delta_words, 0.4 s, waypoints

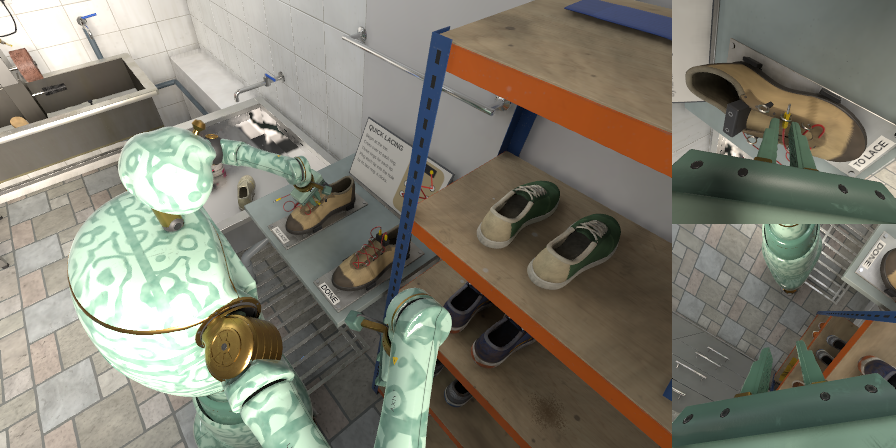R 75 687 246, -17 99 2, 14 0 99, 34. L -89 874 899, 20 92 33, -64 38 -67, 15. Base. Camera 974, -1 74 67, 100 2 0

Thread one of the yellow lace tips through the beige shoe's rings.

R away 1 tipaway 0 L left 1 up 9 near 5 tipaway 0 open 3 B500500500
